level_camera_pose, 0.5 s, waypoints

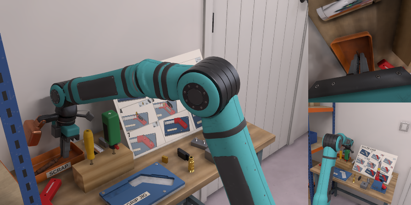R -344 814 1108, -15 98 -12, 64 0 -77, 5. Base. Camera 1615, -2 49 87, 100 4 0
R414703527485598488564500423005 B500500500

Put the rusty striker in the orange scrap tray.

R415708527487598489564500423000
